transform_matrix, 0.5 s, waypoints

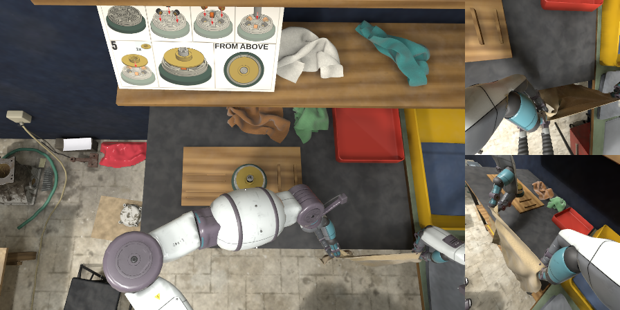R 540 -186 159, -26 -4 -96, 78 58 -24, 0, tips 16 50 154, 28 62 155, 6 63 155. L 495 66 158, -69 -64 -34, -39 -7 92, 0, tips 21 -54 150, 30 -68 154, 6 -67 153. Base. Camera 458 383 1209, 25 5 -97, 19 -98 0
right matrix: -0.570 0.778 -0.264 0.540 0.813 0.581 -0.042 -0.186 0.121 -0.239 -0.964 0.159; gripper: 0.000; thumb: 0.016 0.050 0.154; index: 0.028 0.062 0.155; middle: 0.006 0.063 0.155
left matrix: 0.617 -0.386 -0.686 0.495 -0.762 -0.075 -0.643 0.066 0.197 0.920 -0.340 0.158; gripper: 0.000; thumb: 0.021 -0.054 0.150; index: 0.030 -0.068 0.154; middle: 0.006 -0.067 0.153
base: 0.000 0.000 0.000

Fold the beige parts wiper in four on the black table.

right matrix: -0.510 0.853 -0.115 0.594 0.859 0.512 -0.012 -0.175 0.048 -0.105 -0.993 0.148; thumb: 0.024 0.074 0.145; index: 0.029 0.046 0.148; middle: 0.007 0.054 0.151
left matrix: 0.609 -0.442 -0.658 0.551 -0.760 -0.088 -0.644 0.077 0.226 0.893 -0.390 0.148; thumb: 0.024 -0.066 0.146; index: 0.029 -0.057 0.149; middle: 0.007 -0.065 0.151
